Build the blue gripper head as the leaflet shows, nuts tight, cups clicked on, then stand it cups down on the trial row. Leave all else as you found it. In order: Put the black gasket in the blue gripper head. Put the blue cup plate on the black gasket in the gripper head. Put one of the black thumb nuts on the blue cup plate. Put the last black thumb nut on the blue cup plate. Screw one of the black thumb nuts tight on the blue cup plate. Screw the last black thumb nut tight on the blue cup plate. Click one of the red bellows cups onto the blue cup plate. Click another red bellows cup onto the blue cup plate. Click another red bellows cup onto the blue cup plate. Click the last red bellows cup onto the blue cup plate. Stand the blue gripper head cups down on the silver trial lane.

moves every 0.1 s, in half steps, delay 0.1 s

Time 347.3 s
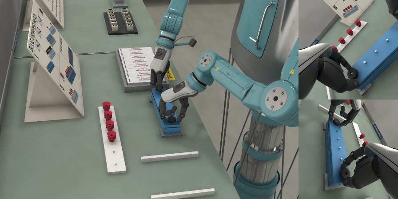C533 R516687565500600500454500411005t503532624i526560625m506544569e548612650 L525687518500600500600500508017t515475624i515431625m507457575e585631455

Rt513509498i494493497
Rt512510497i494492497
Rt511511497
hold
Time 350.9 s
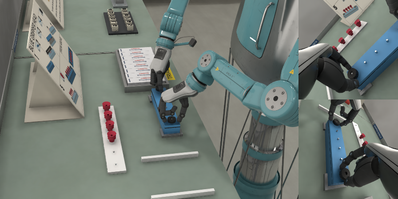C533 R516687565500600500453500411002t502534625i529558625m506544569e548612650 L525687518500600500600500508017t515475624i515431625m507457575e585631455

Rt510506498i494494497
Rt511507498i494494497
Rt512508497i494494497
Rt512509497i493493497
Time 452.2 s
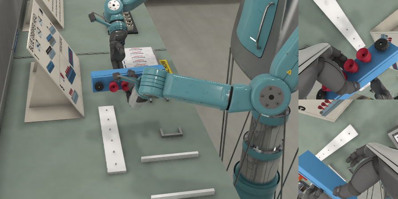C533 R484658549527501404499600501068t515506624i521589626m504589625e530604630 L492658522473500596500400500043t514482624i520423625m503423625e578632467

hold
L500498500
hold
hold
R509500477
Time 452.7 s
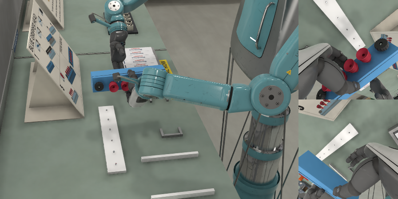C533 R484658549527500404500600500068t515506624i521589626m504589625e530604630 L492658522473500596500400500043t514482624i520423625m503423625e578632467

R516500455
R519500445498500502500
R515500451
R514500458
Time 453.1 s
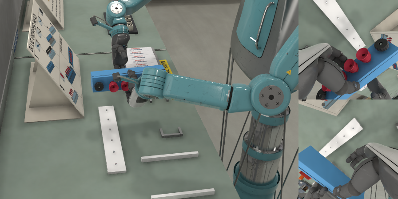C533 R486658542527500404500600500068t515506624i521589626m504589625e530605628 L492658522473500596500400500043t514482624i520423625m503423625e577632467

R511500464t500502500i500498500m500497500
R509500466t500504500i500496500m500495500
R509500466t500504500i500496500m500495500
R505500479t500504500i500496500m500495500
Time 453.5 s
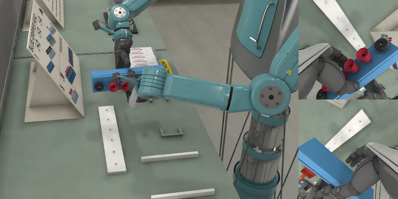C533 R489658534527500404499600500065t515507624i521587626m504586625e529606624 L492658522473500596500400500043t514482624i520423625m503423625e577632467

Rt500504500i500495500m500495500
Rt500504500m500495500
Rt500504500i500495500m500495500
Rt500504500i500495500m500495500
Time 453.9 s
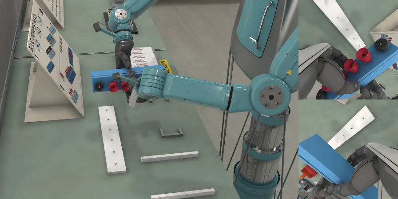C533 R490658531527500404499600500054t515512624i521581626m504580625e529606622 L492658522473500596500400500043t514482624i520423625m503423625e577632467

Rt500504500i500495500m500499500
Rt500504500i500495500m500501500
Rt500501500i500499500m500499500
Rt501514498i499491499m500494499
Rt502528494i499481496m500489498
Rt503537488i499474493m500486496
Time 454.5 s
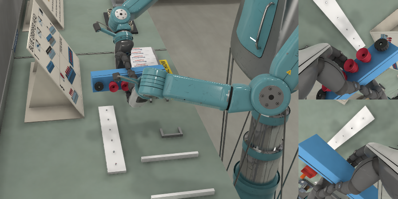C533 R490658531527500404499600500045t515517624i521577626m504577625e529606622 L492658522473500596500400500043t514482624i520423625m503423625e577632467

Rt503536489
Rt503537488i499473493m501485496
L500500500t502481496i500513498m500508499
Lt501500500i500501500m500501500
Lt500501500i500499500m500499500
Lt500501500i500499500m500498500
Lt500501500i500498500m500498500
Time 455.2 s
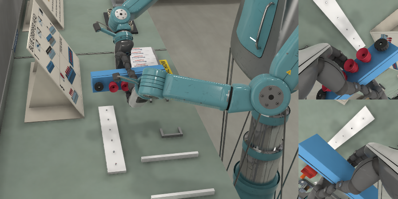C533 R489658531527500404499600500044t515518624i521577626m504577625e529606622 L491658522473500596500400500048t514484624i520421625m503421626e577632467

Lt500502500i500498500m500498500
Lt500509500i500492500m500492500
Lt501511500i501488500m501488499
Lt501508500i501491500m501492500
Li501498500m501498500
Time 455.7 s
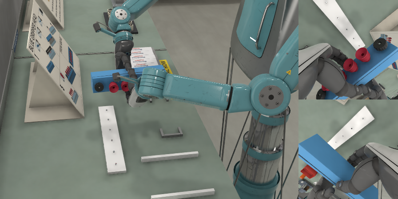C533 R490658531527500404499600500044t515518624i520577626m504577625e529606622 L491658522473500596500400500066t515492624i521411626m504411625e577632467

L505500481i500503500m500503500
L515500447
L523500420
L526500410
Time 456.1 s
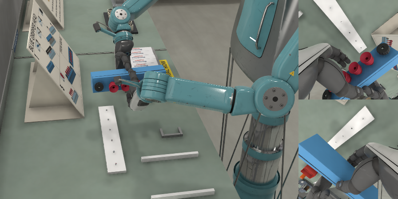C533 R489658531527500404499600500044t515518624i520577626m504577625e529606622 L493658516473500596500400500067t515494624i521412626m504412625e579632465

L526500412t500499500
L526500414
R501498506505496505500 L529498417498502502500
R500498514510488517500e487478506 L530496423497506505500
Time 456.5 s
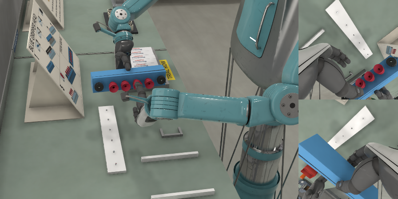C533 R490658531527500404499600500044t515518624i520577626m504577625e529606622 L499658497473500596500400500066t515494624i521412626m504412625e585631456

R497498521516480526500 L531496435491512509500
R497500523516478528500 L529494447486520516500
R497500523518478528500 L528492458483524521500
R499500522518476528500 L529492462481526521500
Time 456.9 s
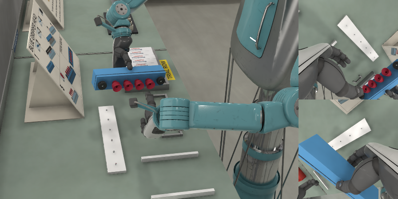C533 R490659535538517409481598510044t515518624i520577626m504577625e527601624 L505657484483505598509401507066t515494624i521412626m504412625e589628448

R497496521518476528500 L533492461481526521500
R499498520516478528500 L533492463483528521500
R499498522516478528500 L533492463483526521500
R499498522518478528500 L533490463481526523500
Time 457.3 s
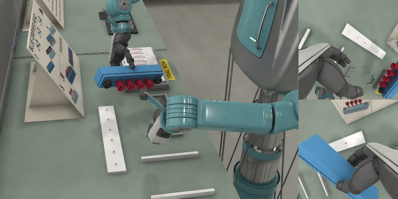C533 R490660540547537420459590517044t515518624i520577626m504577625e525596625 L512656476500517598526405517066t515494624i521412626m504412625e592625442

R499498522518478528500 L535490463481526523500
R501498520518478526500 L533490463481526521500
R501498520516476526500 L534492465483526521500
R499498520516476528500 L534492465483526521500
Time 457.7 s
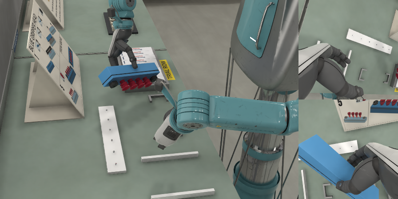C533 R490660545550556434440577520044t515518624i520577626m504577625e523591627 L520654469514532594545414523066t515494624i521412626m504412625e597622436

R501500522518478528500e495470509 L526492472486522516500
R503498520518478528500 L514494486
R503498520518478528500 L504500497498502502500
R501500520516478528500
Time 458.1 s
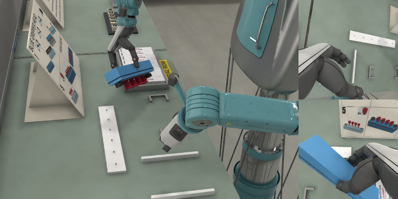C533 R490661550546574450422560517044t515518624i520577626m504577625e522585629 L525654464522541589555420523066t515494624i521412626m504412625e601619433

R503498522516478526500
R503498522518476526500
R504500528518478526500
R506502542516480526500
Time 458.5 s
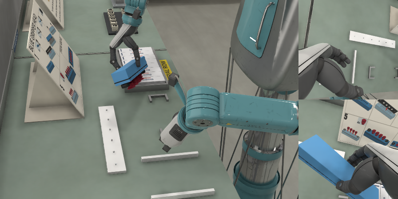C533 R490662555537587467410542510044t515518624i520577626m504577625e522582631 L525654464521541589555420524066t515494624i521412626m504412625e601619433

R511504565515482524500e517484548
R513506591513482520500e527484565
R515506605513484518500e540486581
R517508611513484518500e548490584
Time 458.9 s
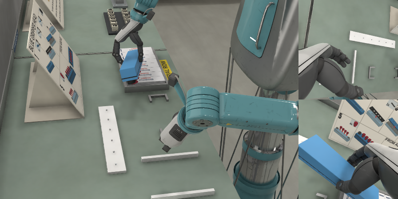C533 R491664571525595481403525501044t515518624i520576626m504577625e526579640 L524654464521541589555420524066t515494624i521412626m504412625e601619433

R519506610513484518500e553492579
R519506610513484518500e562490580
R519506610512486516500
R519508610512486516500
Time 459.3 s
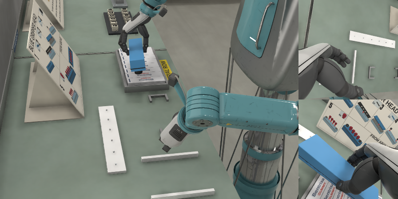C533 R495666595513599492401512491044t515518624i520576626m504577625e537578657 L524654464521541589555420524066t515494624i521412626m504412625e601619433

R518512602510486517500
R516520589510486517500
R511528563508490511500
R505532534
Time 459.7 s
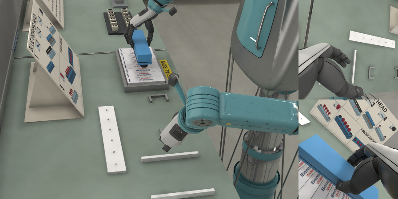C533 R498669615501600500402501482044t515518624i520576626m504577625e552578669 L525654464521541589555420524066t515494624i521412626m504412625e601619433

R502526512
R500512500500500500500
hold
hold
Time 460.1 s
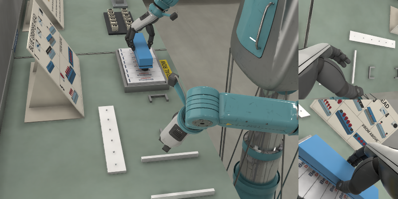C533 R498674618500600501402500481044t515518624i520576626m504577625e553580670 L524654464521541589555420524066t515494624i521412626m504412625e601619433

hold
hold
hold
R500496500
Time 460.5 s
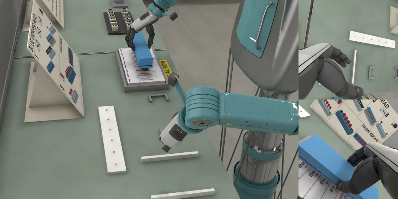C533 R498674617500600501402500481044t515518624i520576626m504577625e553580670 L524654464521541589555420524066t515494624i521412626m504412625e601619433

R500494500
hold
hold
hold
R500500500
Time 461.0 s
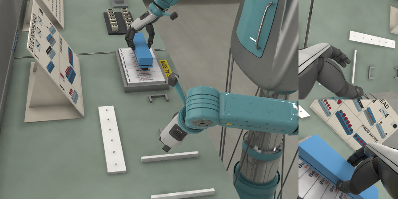C533 R498674617500600501402500481044t515518624i520576626m504577625e553580670 L524654464521541589555420524066t515494624i521412626m504412625e601619433

R500504500
R500506500
R500508500500502500500
R502508500
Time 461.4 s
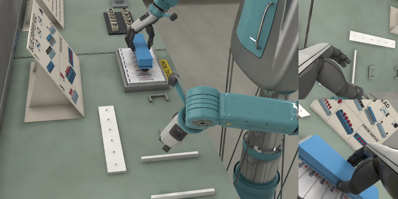C533 R498675618500600500402500481044t515518624i520576626m504577625e553580670 L524654464521541589555420524066t515494624i521412626m504412625e601619433

R502508500
R500506500
R500508500
R500508500
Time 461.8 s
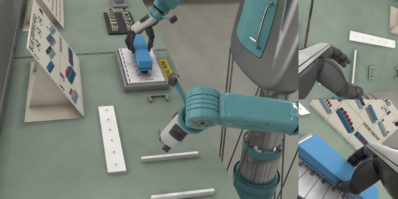C533 R498677618500600501402500482044t515518624i520576626m504577625e552581669 L525654464521541589555420524066t515494624i521412626m504412625e601619433

R502510500
R500500500
hold
hold
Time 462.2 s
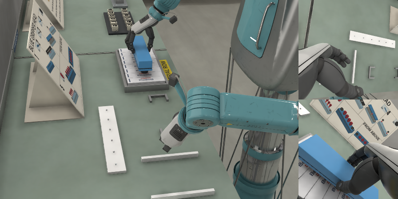C533 R498677618500600501402500482044t515517624i520576626m504576625e552581669 L525654464521541589555420524066t515494624i521412626m504412625e601619433

R502500500
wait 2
Rt502526494i501483496m499491498
Rt500506499i500496499m500498499
Rt500499500i500501500m500501500
Rt500499500i499501500m501501500
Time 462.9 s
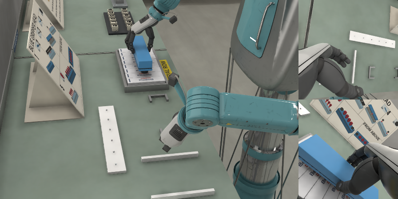C533 R498677618500600501402500482046t515516624i521577626m504577625e552581669 L525654464521541589555420524066t515494624i521412626m504412625e601619433

Rt500498500i500502500m500502500
Rt500498500i500502500m500502500
Rt500493500i500506500m500507500
Rt500490500i500510500m500511500
Rt500492500i500508500m500508500
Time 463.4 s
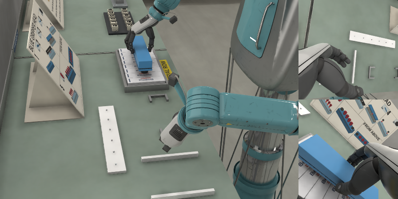C533 R498677617500600501402500482053t515513624i521580626m504581626e552582669 L525654464521541589555420524066t515494624i521412626m504412625e601619433

R500500500t500496500i500504500m500503500
R500494500
R500474500t501501500
R500456500
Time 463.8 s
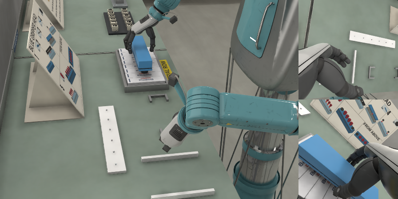C533 R498677617500600501402500482068t514505624i521588626m504588626e552581669 L525654464521541589555420524066t515494624i521412626m504412625e601619433

R500448502
R504446501
R510448501
R527452504
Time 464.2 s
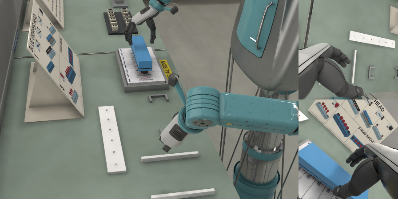C533 R499667618500600501402500482067t515506624i521588626m504588626e556577672 L525654464521541589555420524066t515494624i521412626m504412625e601619433

R554462511
R581474515
R593482517500500498500
R596488519
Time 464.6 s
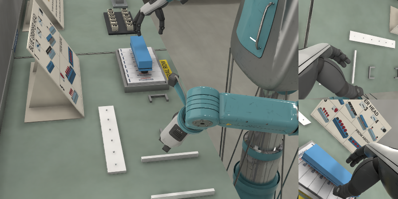C533 R509658619500600501402500482067t515506624i521588626m504588626e568575678 L524654464521541589555420524066t515494624i521412626m504412625e601619433

R596490519
R585492514
R549494507
hold
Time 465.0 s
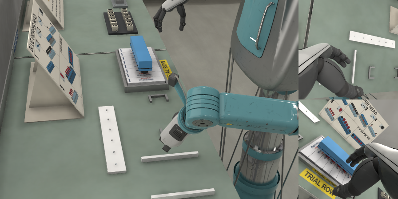C533 R528656623500600501402501482067t515506624i521588626m504588626e586571682 L525654464521541589555420524066t515494624i521412626m504412625e601619433

R500502502
hold
hold
hold
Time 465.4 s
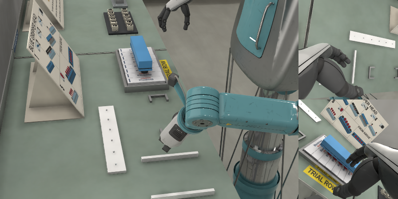C533 R530656623501600500402501482067t515506624i521588626m504588626e588571682 L524654464521541589555420524066t515494624i521412626m504412625e601619433

hold
hold
hold
hold
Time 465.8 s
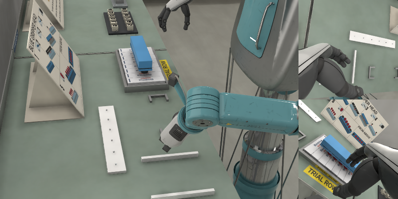C533 R530656623501600500402501482067t515506624i521588626m504588626e588571682 L524654464521541589555420524066t515494624i521412626m504412625e601619433

hold
hold
hold
hold
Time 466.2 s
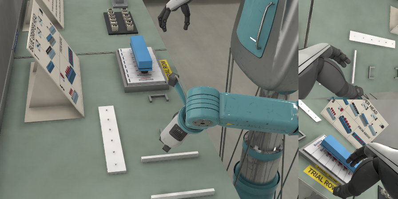C533 R530656623501600500402501482067t515506624i521588626m504588626e588571682 L525654464521541589555420524066t515494624i521412626m504412625e601619433

hold
hold
hold
hold
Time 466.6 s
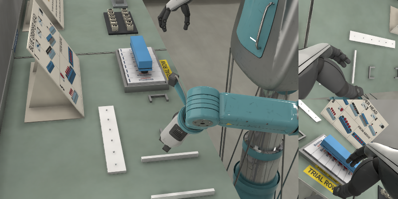C533 R530656623501600500402501482067t515506624i521588626m504588626e588571682 L525654464521541589555420524066t515494624i521412626m504412625e601619433

done
